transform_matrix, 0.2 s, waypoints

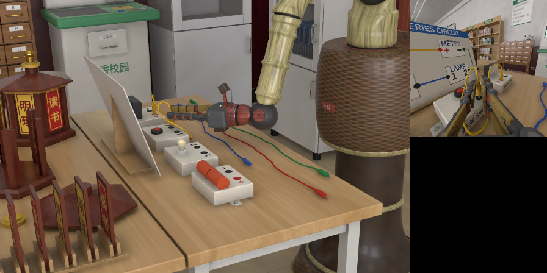R 719 -70 860, 63 -77 -9, -77 -63 1, 11. Camera 1400 1476 1407, -42 -84 -35, -89 46 -3
matrix: 0.065 -0.773 0.631 0.719 -0.058 -0.634 -0.771 -0.070 0.996 0.014 -0.086 0.860; gripper: 0.011

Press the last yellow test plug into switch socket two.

matrix: 0.069 -0.773 0.631 0.718 -0.061 -0.635 -0.770 -0.070 0.996 0.015 -0.091 0.857; gripper: 0.000
